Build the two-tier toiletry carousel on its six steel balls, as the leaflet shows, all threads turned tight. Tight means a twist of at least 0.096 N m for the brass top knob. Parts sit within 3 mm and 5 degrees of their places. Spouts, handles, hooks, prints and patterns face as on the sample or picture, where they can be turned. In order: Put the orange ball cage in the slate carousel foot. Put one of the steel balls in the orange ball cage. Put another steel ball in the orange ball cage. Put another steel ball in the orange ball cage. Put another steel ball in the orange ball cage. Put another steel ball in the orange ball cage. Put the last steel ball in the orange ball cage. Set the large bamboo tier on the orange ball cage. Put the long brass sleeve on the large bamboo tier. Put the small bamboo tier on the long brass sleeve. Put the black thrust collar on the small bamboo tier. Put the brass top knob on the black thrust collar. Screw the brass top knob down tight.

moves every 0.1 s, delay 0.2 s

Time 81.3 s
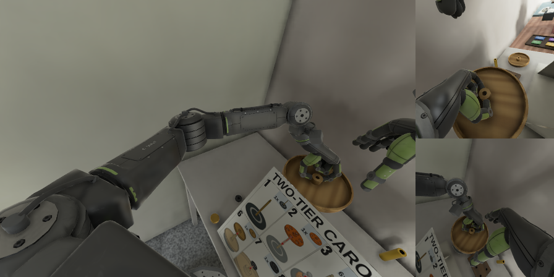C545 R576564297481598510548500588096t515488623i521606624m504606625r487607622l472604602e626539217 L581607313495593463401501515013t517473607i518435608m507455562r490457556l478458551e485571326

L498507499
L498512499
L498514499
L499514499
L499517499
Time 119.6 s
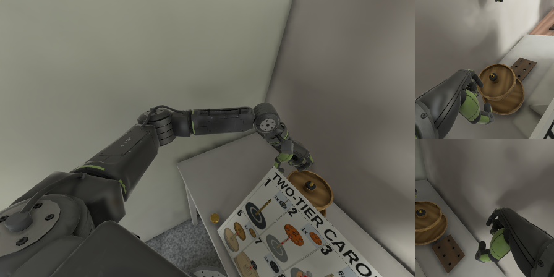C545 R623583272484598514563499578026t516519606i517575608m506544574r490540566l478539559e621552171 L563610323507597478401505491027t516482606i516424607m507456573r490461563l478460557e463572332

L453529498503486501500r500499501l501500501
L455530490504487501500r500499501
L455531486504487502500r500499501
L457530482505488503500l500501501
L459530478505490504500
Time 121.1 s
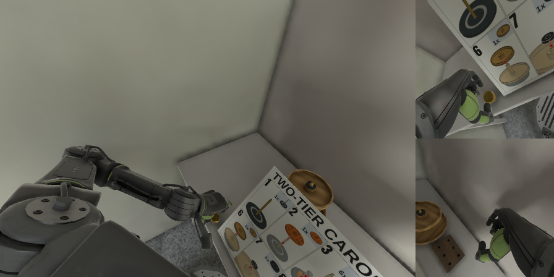C545 R623583272484598514563499578026t516519606i517575608m506544574r490540566l478539559e621552171 L506648302501600500415501448027t516482606i516424607m507456574r490460566l479461560e412590314

L500501500
hold
L499504500
L499510500
L499515500t501496500i501505500
L499515500
L499512499t500496500i500505500
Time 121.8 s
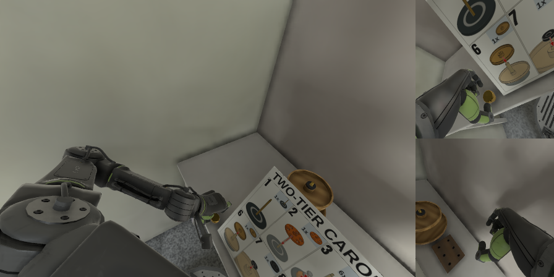C545 R623583272484598514563499578026t516519606i517575608m506544574r490540566l478539559e621552171 L506650302500600500415501448027t516482606i516424607m507456574r490460566l479461560e412591313

L499507499t500497500i500505500
L499503500i500505500
Lt500502500i501505500
Lt500502500i500501500
Lt500497499i500502499m500500499r500500499l500499499
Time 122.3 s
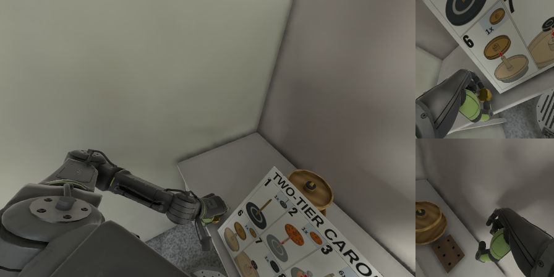C545 R623583272484598514563499578026t516519606i517575608m506544574r490540566l478539559e621552171 L506655302500600500415501448019t517477606i517431607m507456574r490460566l479461560e412593312

Lt501492498i501505497m500500497r500500497l501500497
Lt501490498i502508497
L499499500t500492498m500500497r500500497l501500497
L499495500t500491497i501510496m500500497r500500497l501500497
L500485501t500490497i501511496m500500497r500500497
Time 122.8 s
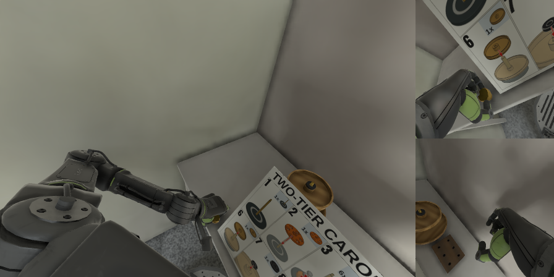C545 R623583272484598514563499578026t516519606i517575608m506544574r490540566l478539559e621552171 L506655302500600500415501448017t517476606i517433607m507456572r490460564l479461558e412593312

L502473502m500500497r500500497l500500498
L511466506m500500497r500500497l500500498
L522465514e521490520
L531467520m500500497r500499498l500499498e531491523
L537471524e536492522
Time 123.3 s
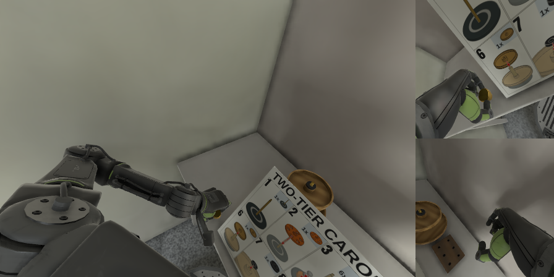C545 R623583272484598514563499578026t516519606i517575608m506544574r490540566l478539559e621552171 L507646303500600500415501448017t517476607i517433608m507456568r491460560l479461554e414590315

L538475524e537492520
L538475525m500499498r499499499l500499499e537490518
L538475524
L539474522
L539475520t500490495r500499499l500499499
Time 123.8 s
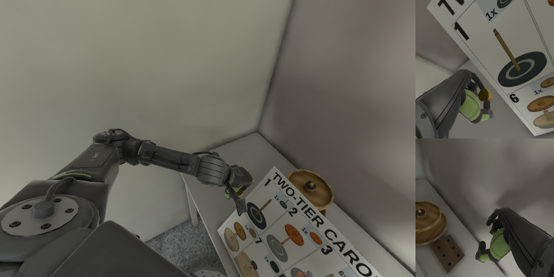C545 R623584272484598513563500578026t516519606i517575608m506544574r490540566l478539559e621552171 L525630315500600500415500448017t517476608i517433608m507456564r491459558l479460552e432585326

L540474519
L542475512
L543476503
L544478492e548485500
L544480484e549485496
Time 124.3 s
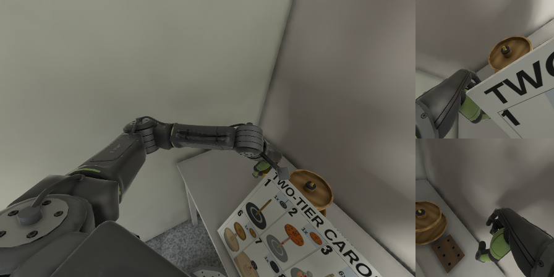C545 R623583272484598513563499578026t516519606i517575608m506544574r490540566l478539559e621552171 L550614326500600500415500448017t517476607i517433608m507455563r490458556l478458551e454579331

L543483479e547488492
L542486476e547489488
L534493479
L523503485500500499500
L511507492
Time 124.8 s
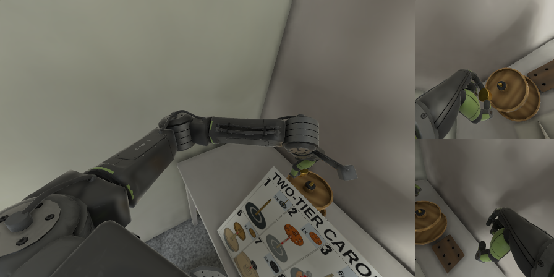C545 R623583272484598514563499578026t516519606i517575608m506544574r490540566l478539559e620552171 L574604318500600499415500448017t517476607i517433609m507455563r490458556l478458551e480573328

L503505497
hold
hold
hold
L498503499
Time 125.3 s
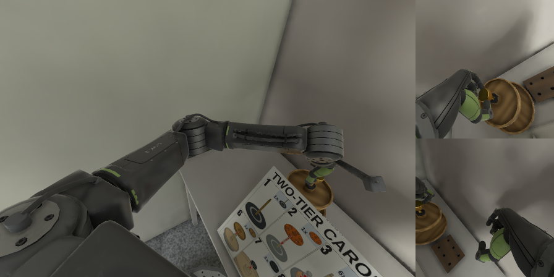C545 R622583272484598514563499578026t516519606i517575608m506544574r490540566l478539559e621552171 L581606314501600499415500448017t517476607i517433609m507455563r490458556l478458551e487573325

L498505500
L498506500
L499506500
L499506500
L499506499501503500500
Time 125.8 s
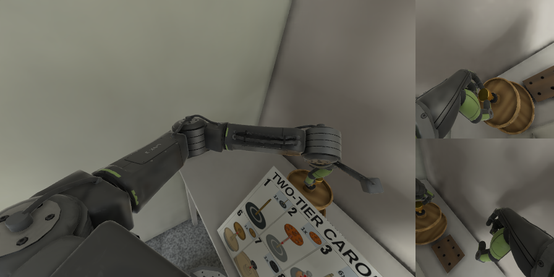C545 R623583272484598514563499578026t516519606i517575608m506544574r490540566l478539559e620552171 L581607314501600499415500448017t517476607i517433609m507455563r490458556l478458551e486574325

L499504499501521500500
L499502499500540500500
L499502499500546500500e490485509
L499502499500545500500e497475508
L499502499500543500500
